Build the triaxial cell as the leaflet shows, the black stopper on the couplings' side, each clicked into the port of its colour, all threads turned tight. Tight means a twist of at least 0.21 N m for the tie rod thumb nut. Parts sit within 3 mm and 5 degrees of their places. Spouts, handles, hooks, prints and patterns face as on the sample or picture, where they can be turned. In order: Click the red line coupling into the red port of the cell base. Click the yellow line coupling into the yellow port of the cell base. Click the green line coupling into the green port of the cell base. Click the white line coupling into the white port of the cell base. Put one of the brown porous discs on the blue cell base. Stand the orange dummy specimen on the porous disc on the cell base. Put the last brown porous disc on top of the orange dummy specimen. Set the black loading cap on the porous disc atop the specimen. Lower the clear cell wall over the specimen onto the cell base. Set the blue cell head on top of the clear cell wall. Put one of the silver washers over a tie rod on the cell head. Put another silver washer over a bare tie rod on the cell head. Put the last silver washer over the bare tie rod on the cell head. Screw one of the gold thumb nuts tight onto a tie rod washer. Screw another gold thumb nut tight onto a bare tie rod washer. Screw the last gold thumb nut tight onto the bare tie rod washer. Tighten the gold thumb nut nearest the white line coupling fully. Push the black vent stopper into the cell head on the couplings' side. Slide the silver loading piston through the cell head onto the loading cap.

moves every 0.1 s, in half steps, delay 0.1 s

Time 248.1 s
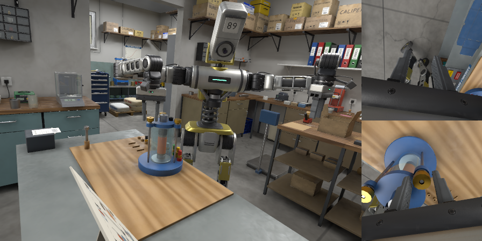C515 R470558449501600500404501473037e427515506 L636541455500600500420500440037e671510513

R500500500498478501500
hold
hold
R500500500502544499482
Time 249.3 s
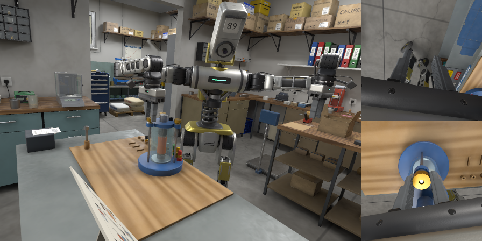C515 R471558449500600500444500583028e427515506 L636541455500600500420500440037e671510513

R497500499500612500500
R498500501500612500500
R498500501500614500500e502496499
R498500501500614500500
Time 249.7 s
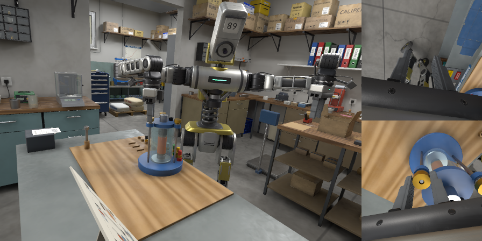C515 R471558449500600500524500597028e427515506 L636541454500600500420500440037e671510513

R498500501502612499500
R498500501502612499500
R498500501502612499500e502494499
R498500501502612499500
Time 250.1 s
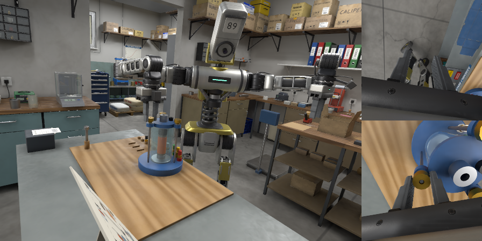C515 R471558449500600499588500548028e427514506 L636541455500600500420500440037e671510513

R498500501502612499500
R498500501502612499500
R500500500502612499500
R500500500502612499500
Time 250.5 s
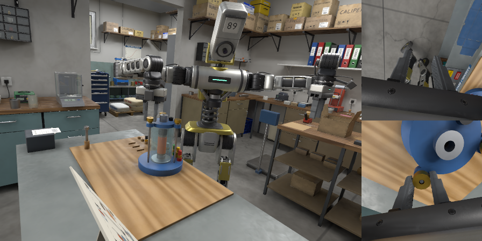C515 R470558449500600499595500468028e427514506 L636541455500600500420500440037e671510513

R500500500501612497500e499494503
R500500500501612497500
R500500500502614499500
R500500500500614500500
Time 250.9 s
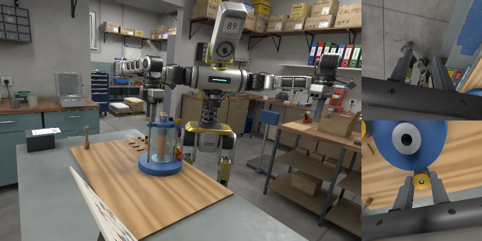C515 R470558449500600500540500408028e427514506 L636541455500600500420500440037e671510513

R500500500500612500500
R500500500500608500500
R500500500500598500500e499492503
R500500500500562500500
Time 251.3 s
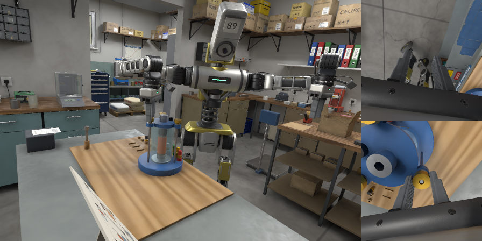C515 R470558449500600500461500408028e427513506 L636541455500600500420500440037e671510513

hold
hold
hold
R500500500500470500510
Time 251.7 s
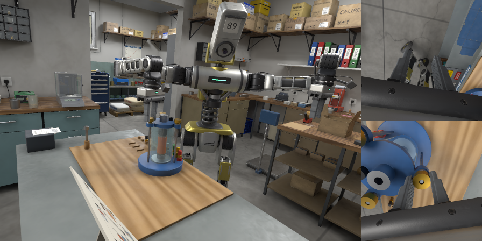C515 R470558449500600500445500416028e427513506 L636541455500600500420500440037e671510513

R500500500500436500509
R500500500500410500500
R500500500500396500500
R500502500500388500500
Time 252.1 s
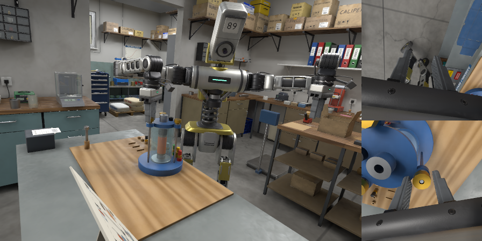C515 R470558449500600500492500400037e427513506 L636541455500600500420500440037e671510513

R500502500500388500500
R500500500500388500500
R500500500500388500500e502494499
R500500500500388500500
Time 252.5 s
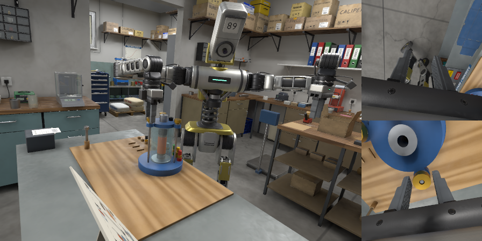C515 R470558449500600500568500427037e427514506 L636541455500600500420500440037e671510513

R500498500497388499500
R500500500499388498500
R500500500500388500500
R500500500500388500500
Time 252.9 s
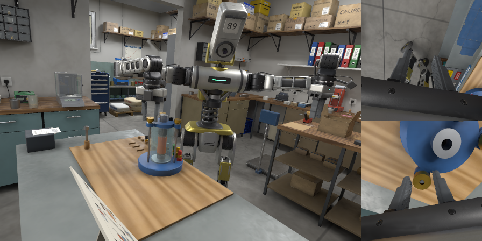C515 R470558449501600500600499501037e427514506 L636541455500600500420500440037e671510513

R500500500498388501500
R500500500498388501500e499494503
R500500500500388500500
R500500500500388500500
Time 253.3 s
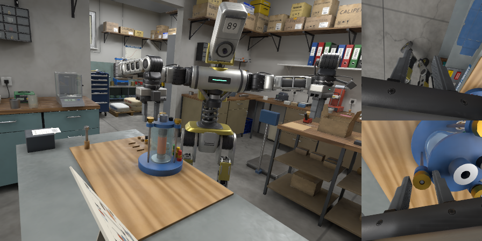C515 R470558449500600500567500575037e427514506 L636541455500600500420500440037e671510513

R500500500500388500500
R500500500500388500500
R500500500500388500500
R500500500500388500500
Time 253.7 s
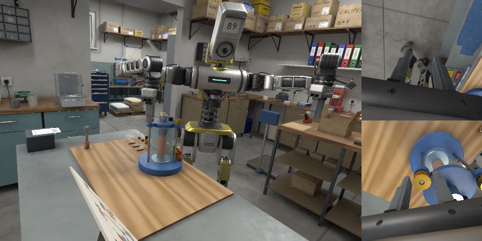C515 R470558449500600500490500599037e427515506 L636541455500600500420500440037e671510513

R500500500500390500500
R500500500500402500500e499494503
R500500500500420500500
R500500500500454500500
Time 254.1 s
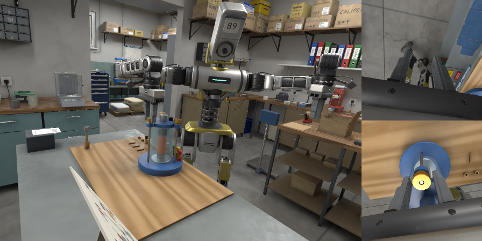C515 R470558449500600500424500565037e427514506 L636541455500600500420500440037e671510513

R500500500500484500500
R500500500
hold
R500500500500508500482
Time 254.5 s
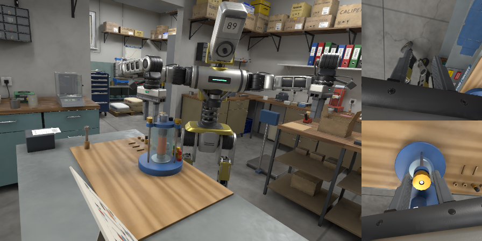C515 R470558449500600500416500554037e427514506 L636541455500600500420500440037e671510513

R500500500500540500500
R500500500500576500500
R500500500500600500500
R500500500500608500500
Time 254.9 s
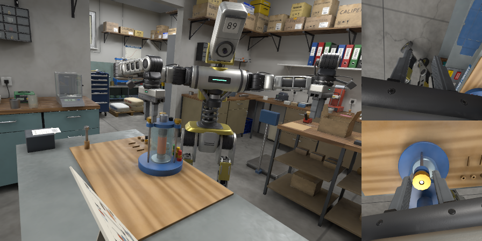C515 R470558449500600500443500582037e427515506 L636541455500600500420500440037e671510513

R500500500500612500500
R500500500500612500500
R500500500500612500500e499494503
R500500500500612500500
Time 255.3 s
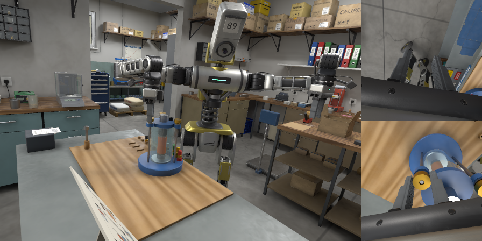C515 R470558449500600500521500598029e427515506 L636541455500600500420500440037e671510513

R500500500502612499500
R500500500502612499500
R500500500500606500500
R500500500500596500500
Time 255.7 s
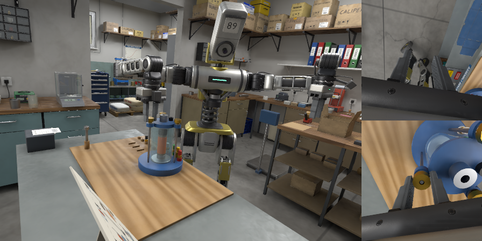C515 R470558449500600500586500551029e427515506 L636541455500600500420500440037e671510513

R500500500500574500500e499494503
R500500500500554500500
R500500500502550499500
R500500500502554499500
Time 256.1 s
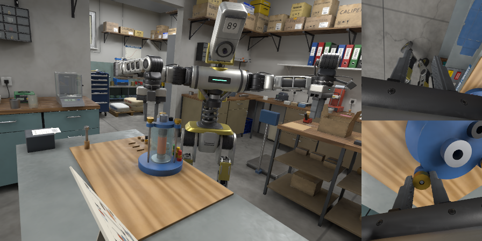C515 R470558449500600500600500503029e427514506 L636541455500600500420500440037e671510513

R500500500500558500500
R500500500500560500500
R500500500500560500500
R500500500500560500500
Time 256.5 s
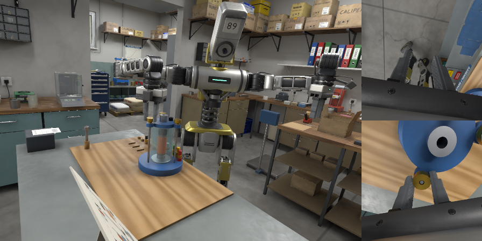C515 R471558449500600500592500461028e427514506 L636541455500600500420500440037e671510513

R500500500500560500500
R500500500500558500500
R500500500500544500500
R500500500500530500500
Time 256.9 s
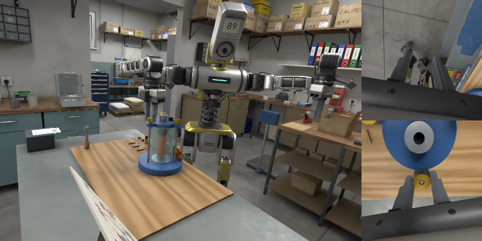C515 R471558449500600500569500428028e427514506 L636541455500600500420500440037e671510513

R500500500500498500500
hold
hold
hold
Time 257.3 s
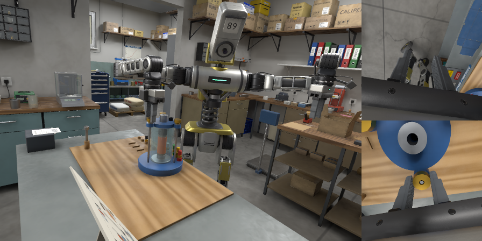C515 R471558449500600500567500426028e427514506 L636541455500600500420500440037e671510513

hold
R500500500500518500500
R500500500500540500500
R500500500500558500500
R500500500500570500500
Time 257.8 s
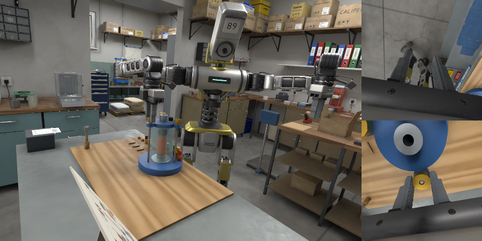C515 R471558449500600500553500415028e427515505 L636541455500600500420500440037e671510513

R500500500500576500500
R500500500500578500500
R500500500500578500500
R498500501500576500500
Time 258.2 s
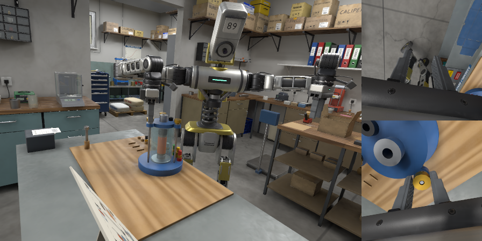C515 R471558449500600500503500400030e427515505 L636541455500600500420500440037e671510513

R498500501500568500500e499494503
R500500500500554500500
R500500500500532500500
hold
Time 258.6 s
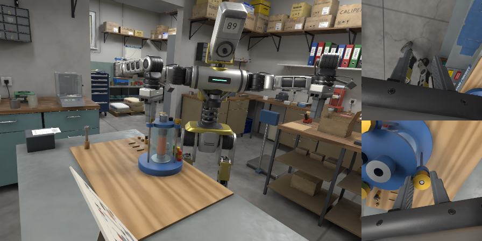C515 R471558449500600500461500408029e427514506 L636541455500600500420500440037e671510513

hold
R500500500500504500510
R500500500500504500509
hold
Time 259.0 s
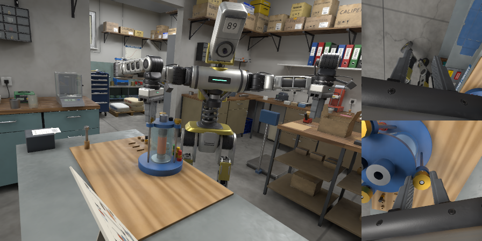C515 R471558449500600500459500409039e427514506 L636541455500600500420500440037e671510513

hold
R500500500500494500500
R500498500500458500500
R500496500500418500500
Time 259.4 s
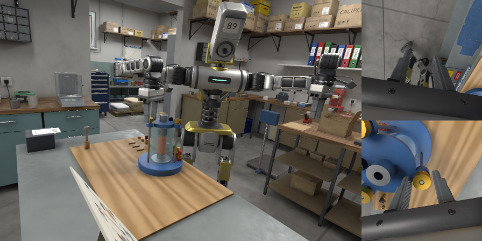C515 R471558449500600500463500407038e427514506 L636541455500600500420500440037e671510513

R500496500500400500500
R500496500500396500500
R500496500500394500500
R500496500500394500500e502494499
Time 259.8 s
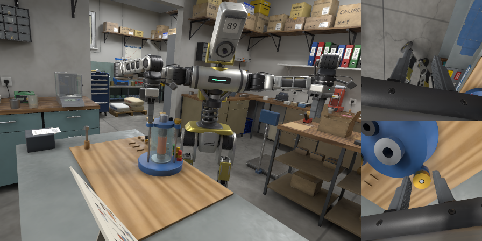C515 R471557449500600500535500406038e427515505 L636541455500600500420500440037e671510513

R500496500500396500500
R500494500500396500500
R500496500500396500500
R500496500500396500500
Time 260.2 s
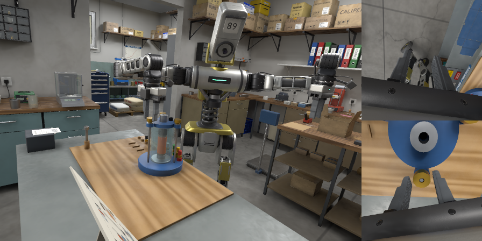C515 R471556449500600500591500458038e427514505 L636541455500600500420500440037e671510513

R500496500500396500500
R500496500500394500500
R500496500500394500500e499492503
R500494500500402500500
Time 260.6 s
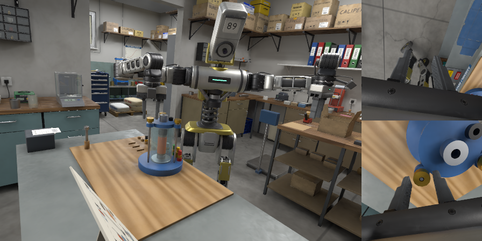C515 R471555449500600501594500534038e427514505 L636541455500600500420500440037e671510513

R500486500499440498500
R501478502500476500500
R504466511500486500500
R511462524500482500504
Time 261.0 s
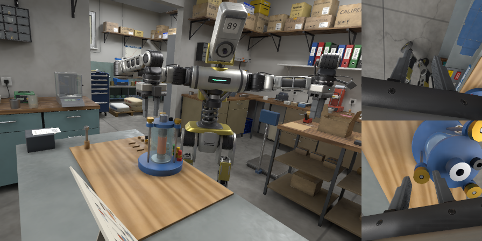C515 R471552450500600500575500567038e427513505 L636541455500600500420500440037e671510513

R513472534500474500500
R515486542500468500500
R518494543500464500500
R519498545500464500500
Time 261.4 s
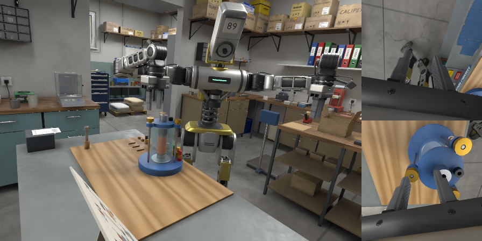C515 R474547457500600500559500581042e426512508 L636541455500600500420500440037e671510513

R518498543502464499500
R516498544502464499500
R517498546500464500500
R519500545500466500500
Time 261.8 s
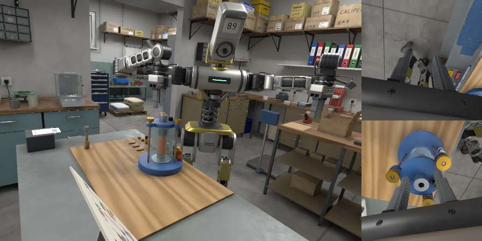C515 R478546467500600500535500594042e424512511 L636541455500600500420500440037e671510513

R517508538500468500500
R513518531502474499500
R506524519502484499500
R502524508
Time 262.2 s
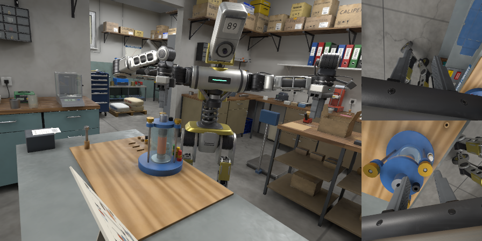C515 R481548475500600500514500599042e423513514 L636541455500600500420500440037e671510513

R501514502
hold
hold
R499506498
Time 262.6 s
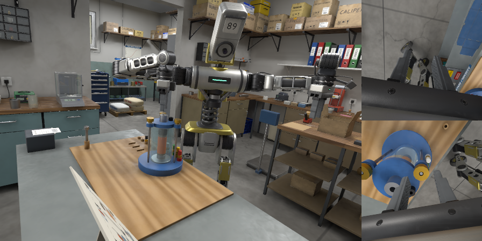C515 R481551475500600500513500599042e423514514 L636541455500600500420500440037e671510513

R499514498
R500524500500498500500
R500528500
R500524500
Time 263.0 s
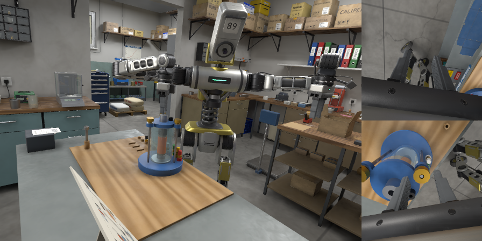C515 R481555475500600500512500599042e423515515 L636541455500600500420500440037e671510513

R500516500
R498508501
hold
hold
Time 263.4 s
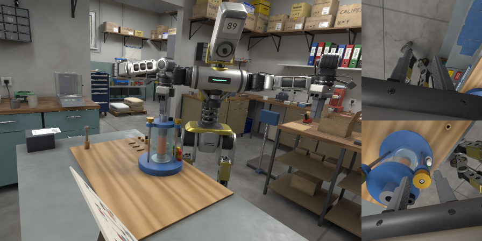C515 R481558475500600500512500599042e422515515 L636541455500600500420500440037e671510513

R502500499500500500477
hold
hold
hold
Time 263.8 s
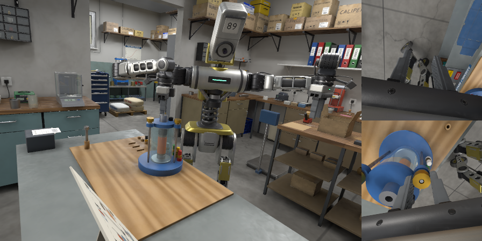C515 R481558475500600500512500599029e422515515 L636541455500600500420500440037e671510513

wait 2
R500500500500518500500
R500500500500538500500
R500500500500552500500
R500500500500558500500
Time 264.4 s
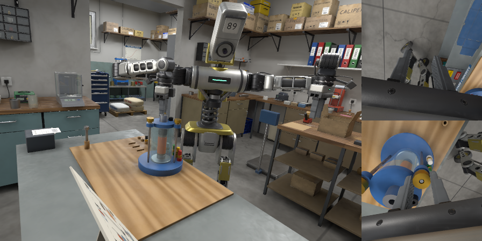C515 R481558475500600500535500594029e422516515 L636541455500600500420500440037e671510513

R500500500500558500500e504492500
R500500500501558502500
R500500500501560502500
R500500500500560500500
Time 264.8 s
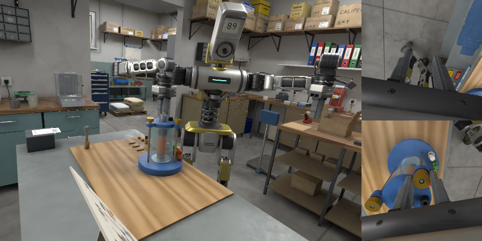C515 R481558475500600500572500570029e422515515 L636541455500600500420500440037e671510513

R500500500500558500500
R500500500500558500500
R500500500500560500500
R500500500500560500500
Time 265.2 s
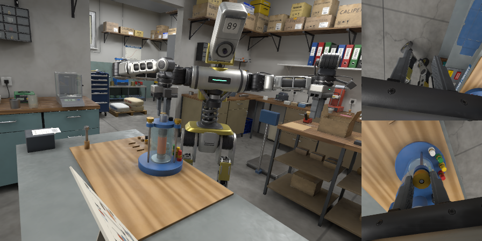C515 R481558475500600500594500533029e422515515 L636541455500600500420500440037e671510513

R502500499500560500500
R503500501500560500500
R503500501500560500500
R501500502500558500500
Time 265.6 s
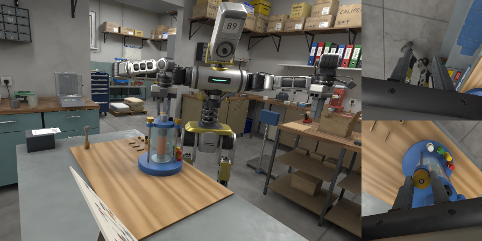C515 R481558475500600500599500490029e422515515 L636541454500600500420500440037e671510513

R503500501500544500500
R502500499500530500500e502494499
R500500500500496500500
hold
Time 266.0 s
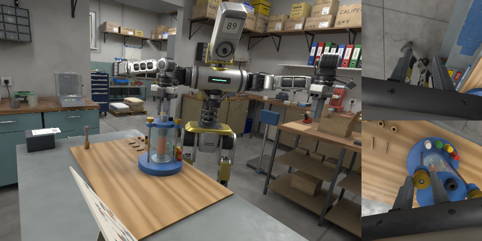C515 R481558475500600500596500472029e422514515 L636541455500600500420500440037e671510513

hold
hold
hold
R500500500500518500500
R500500500500540500500
